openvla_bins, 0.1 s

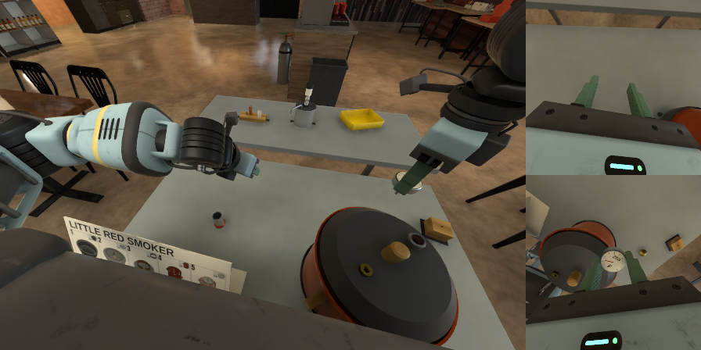R 262 8 313, 0 66 75, 77 -48 42, 42. L -46 -20 494, 26 15 95, 89 34 -30, 52. Base. Head 12 49. Camera 627, 0 -66 -75

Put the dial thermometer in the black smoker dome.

115 133 116 128 120 117 73 128 128 128 128 128 128 120 128 128 128 128 128
